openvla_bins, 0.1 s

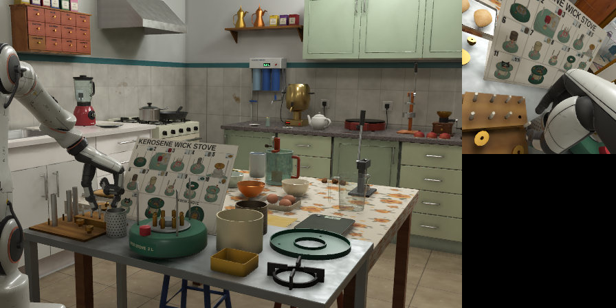R -393 153 1518, -2 99 16, 87 -6 49, 21, tips 21 36 176, 21 96 178, 9 62 105, -14 57 94, -30 56 84. Base. Camera 483, 1 -99 -15

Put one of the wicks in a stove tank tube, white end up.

129 132 129 128 128 128 17 127 131 128 127 130 128 128 128 128 128 128 128 128 128 128 128 128 128
